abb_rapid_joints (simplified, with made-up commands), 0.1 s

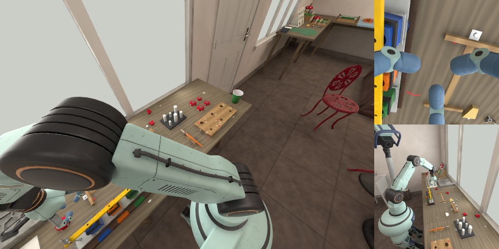R joints -47 39 83 -6 53 66, 386 426 150, 1 1 -100, 96 -26 0, 34, tips 0 -27 132, 21 12 131, -22 12 132. Torso joints 298. Base. Camera 24 155 725, 44 -45 -78, -72 -70 0
MoveAbsJ [-47.3,38.6,83.2,-5.6,53.5,65.7], v10, fine, tool0;
g_MoveTo 34.4;
Set_thumb [0.0,-26.9,132.1];
Set_index [20.6,12.0,130.7];
Set_middle [-21.6,12.4,132.2];
Set_torso [298.4];
Set_base [0.0,0.0,0.0];

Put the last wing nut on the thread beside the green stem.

MoveAbsJ [-43.5,38.8,83.5,-5.6,52.7,44.5], v300, fine, tool0;
g_MoveTo 39.7;
Set_thumb [0.0,-28.3,132.6];
Set_index [24.1,13.8,133.0];
Set_middle [-24.6,14.4,132.2];
